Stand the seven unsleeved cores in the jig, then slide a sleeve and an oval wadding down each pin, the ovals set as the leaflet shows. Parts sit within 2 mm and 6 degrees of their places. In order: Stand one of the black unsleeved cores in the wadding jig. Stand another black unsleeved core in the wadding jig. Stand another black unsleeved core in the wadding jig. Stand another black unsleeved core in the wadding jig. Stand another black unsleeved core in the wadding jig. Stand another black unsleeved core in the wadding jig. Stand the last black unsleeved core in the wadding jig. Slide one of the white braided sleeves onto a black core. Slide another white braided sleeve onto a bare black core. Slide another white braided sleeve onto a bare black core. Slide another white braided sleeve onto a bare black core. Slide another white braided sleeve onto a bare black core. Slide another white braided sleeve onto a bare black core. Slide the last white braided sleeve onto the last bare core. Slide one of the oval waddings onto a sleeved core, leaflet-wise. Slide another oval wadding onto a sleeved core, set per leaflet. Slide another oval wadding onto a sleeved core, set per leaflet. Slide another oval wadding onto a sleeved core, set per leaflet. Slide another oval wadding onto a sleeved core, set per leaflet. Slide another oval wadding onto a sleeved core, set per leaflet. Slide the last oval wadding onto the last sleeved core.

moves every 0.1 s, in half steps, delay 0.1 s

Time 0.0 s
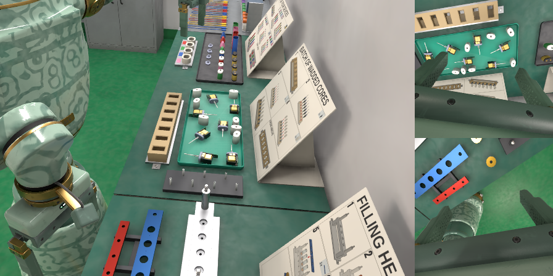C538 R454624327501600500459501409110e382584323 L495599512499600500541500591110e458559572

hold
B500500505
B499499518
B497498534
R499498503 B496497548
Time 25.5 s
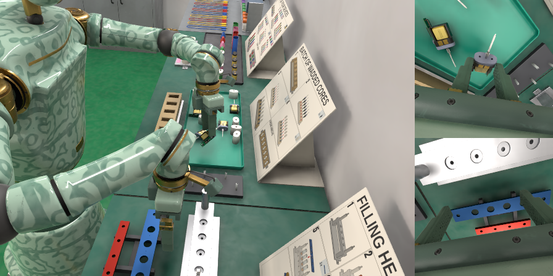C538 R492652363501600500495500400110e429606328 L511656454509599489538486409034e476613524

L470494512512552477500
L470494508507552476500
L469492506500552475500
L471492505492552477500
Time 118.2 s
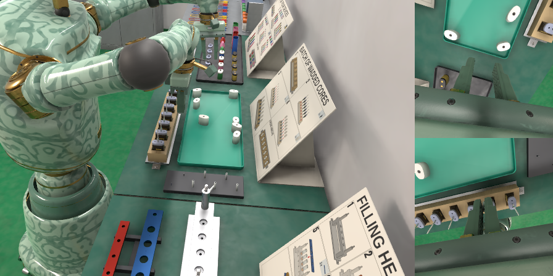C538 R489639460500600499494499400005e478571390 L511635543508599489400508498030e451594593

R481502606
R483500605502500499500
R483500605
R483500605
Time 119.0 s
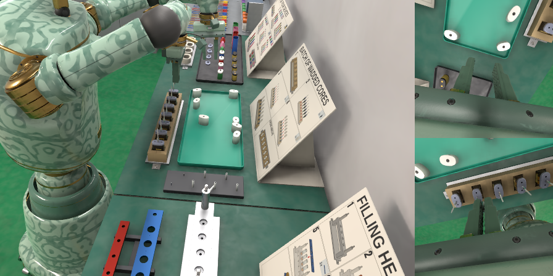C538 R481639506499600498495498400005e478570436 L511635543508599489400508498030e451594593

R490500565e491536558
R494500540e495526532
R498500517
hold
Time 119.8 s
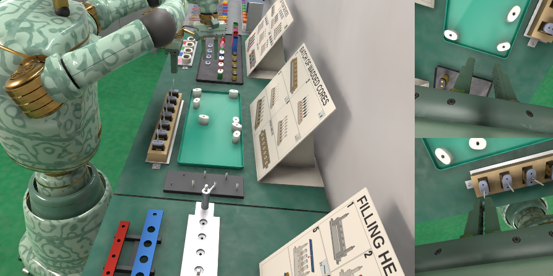C538 R479639521499600500495500400005e475576450 L511635543508599489400508498030e451594593

R499520498
R500526500
R502530499
R499540498
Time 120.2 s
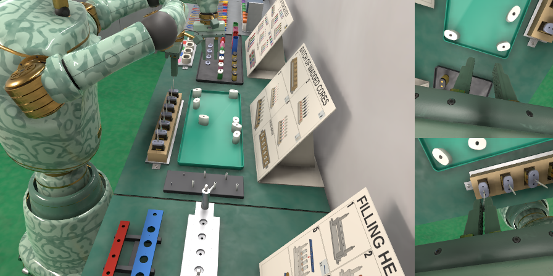C538 R479643521499600500495499400005e476578450 L511635543508599489400508498030e451594593

R499548498501500497500
R497542499
R497532499
R498518501
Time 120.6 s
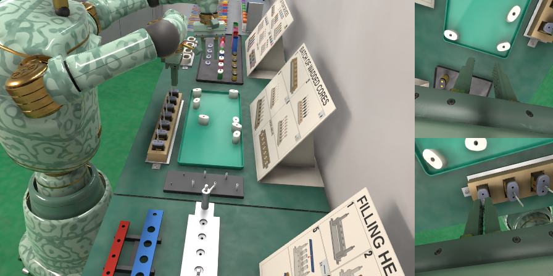C538 R479653521500600500494500400005e477583450 L511635543508599489400508498030e451594593

hold
hold
R499498498
hold
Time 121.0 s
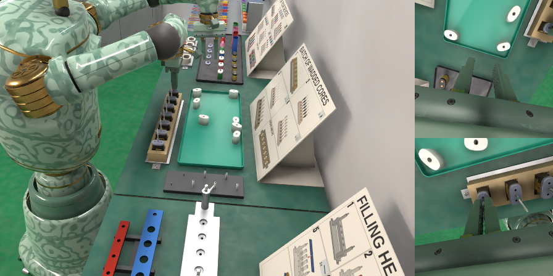C538 R479655521500600500494500400005e478585451 L511635543508599489400508498030e451594593

R499498498500500500513
hold
R500496500
hold
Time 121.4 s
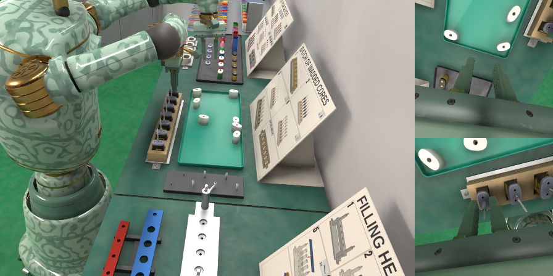C538 R479655521500600500495500400018e478585450 L511635543508599489400508498030e451594593

R498494501
R497484499
R499470498
R501454497
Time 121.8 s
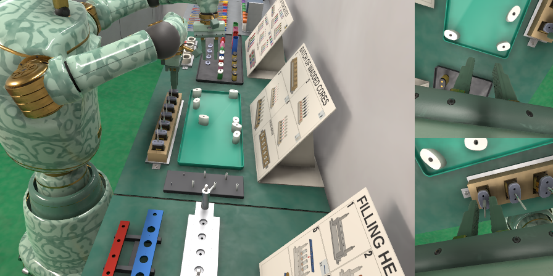C538 R479653521500600500495500400018e477584450 L511635543508599489400508498030e451594593

R501446490
R505460468
R510480444
R517492420
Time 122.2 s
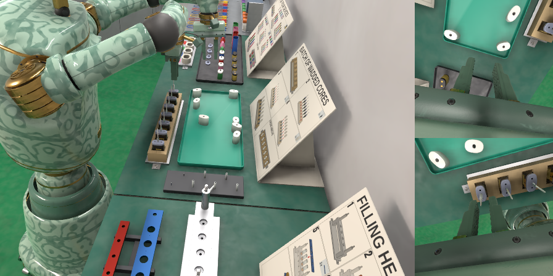C538 R479644518500600500495500400018e477578446 L511635543508599489400508498030e451594593

R519498403499500503500
R520500395
R520500395
R520498395
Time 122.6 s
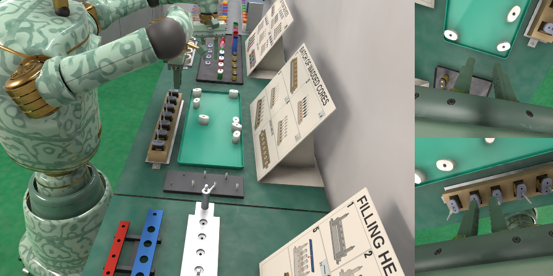C538 R484643499500600500495500400018e483575427 L511635543508599489400508498030e451594593

R520500395
R520500395
R522500394
R522500394e485516403
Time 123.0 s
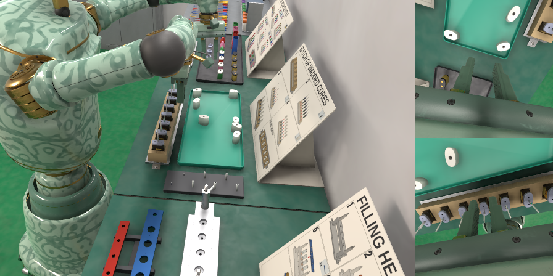C538 R489643476500600501495501400018e483574405 L511635543508599489400508498030e451594593

R520500395
R520500395
R522500394
R522500394
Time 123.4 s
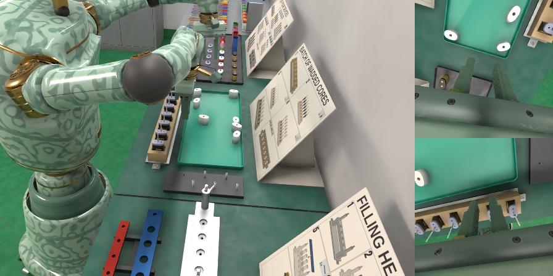C538 R494643453500600500495500400018e478578383 L511635543508599489400508498030e451593593

R520500395
R520502395
R521504397498500501500
R520518404
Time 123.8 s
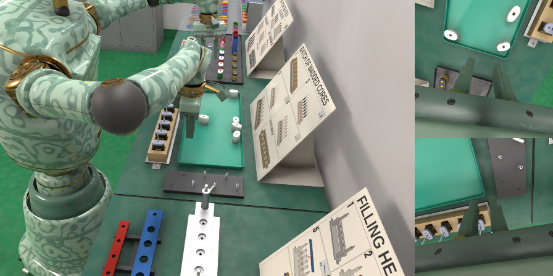C538 R498643431500600500494500400018e468582365 L511635543508599489400508498030e451593593

R517536415
R512560439
R506572465
R501560486
